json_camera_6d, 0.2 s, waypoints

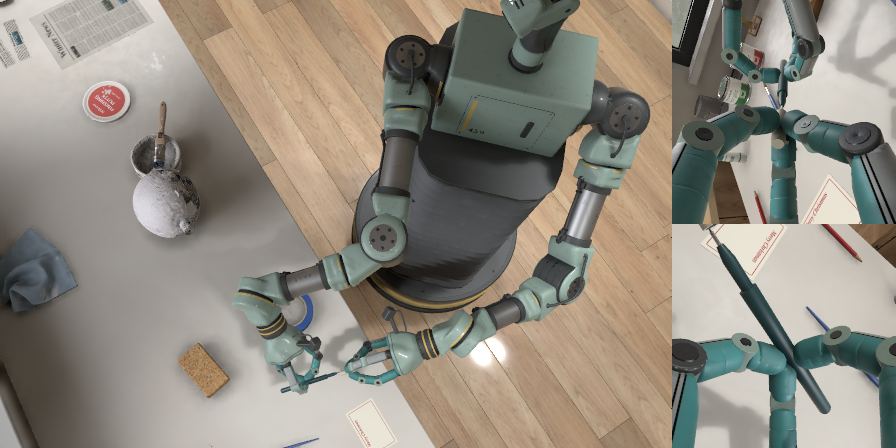R -63 340 1368, 41 82 39, -80 53 -28, 4, tips 0 -7 132, 14 7 132, -6 2 132. L 35 300 1338, -92 34 21, -8 -67 74, 5, tips 0 7 146, 10 -6 147, -11 -6 146. Camera 1493, 4 -35 -94
{"right": {"position": [-0.063, 0.340, 1.368], "rotation": [0.439, 0.200, -0.876, -0.800, 0.531, -0.279], "gripper": 0.004, "thumb": [0.000, -0.007, 0.132], "index": [0.014, 0.007, 0.132], "middle": [-0.006, 0.002, 0.132]}, "left": {"position": [0.035, 0.300, 1.338], "rotation": [-0.392, -0.661, -0.640, -0.079, -0.669, 0.739], "gripper": 0.005, "thumb": [0.000, 0.007, 0.146], "index": [0.010, -0.006, 0.147], "middle": [-0.011, -0.006, 0.146]}}

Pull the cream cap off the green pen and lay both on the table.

{"right": {"position": [-0.064, 0.341, 1.369], "rotation": [0.443, 0.205, -0.872, -0.800, 0.530, -0.282], "gripper": 0.000, "thumb": [0.000, -0.002, 0.128], "index": [0.004, 0.002, 0.126], "middle": [0.003, -0.002, 0.125]}, "left": {"position": [0.056, 0.293, 1.337], "rotation": [-0.392, -0.661, -0.640, -0.078, -0.670, 0.739], "gripper": 0.000, "thumb": [0.000, 0.002, 0.144], "index": [0.001, -0.002, 0.143], "middle": [-0.002, -0.002, 0.142]}}
